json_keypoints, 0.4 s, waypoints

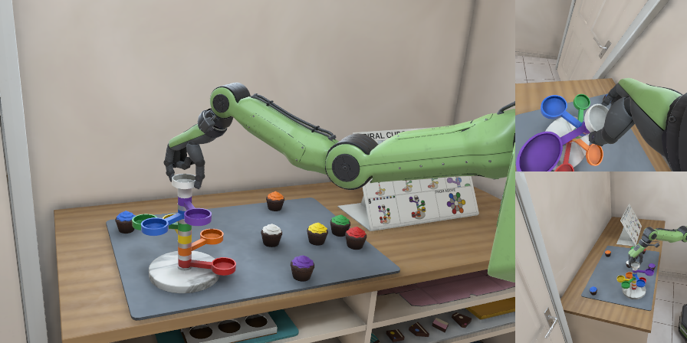R 772 -163 253, 1 0 -100, 100 -2 1, 35, tips 15 11 124, 15 80 126, 6 44 74, -10 40 66. Base. Camera 133 739 671, 42 -84 -34, -88 -46 5
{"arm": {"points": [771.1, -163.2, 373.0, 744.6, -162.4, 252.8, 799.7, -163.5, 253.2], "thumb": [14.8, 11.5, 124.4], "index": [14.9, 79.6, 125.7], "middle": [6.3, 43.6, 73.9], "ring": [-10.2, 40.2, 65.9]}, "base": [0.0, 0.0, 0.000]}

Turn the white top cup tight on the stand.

{"arm": {"points": [770.2, -163.7, 371.9, 752.7, -162.8, 251.7, 790.7, -163.7, 252.2], "thumb": [18.1, 49.5, 114.8], "index": [19.4, 44.6, 115.4], "middle": [6.3, 43.6, 68.7], "ring": [-10.2, 40.3, 61.6]}, "base": [-0.1, 0.0, 0.000]}
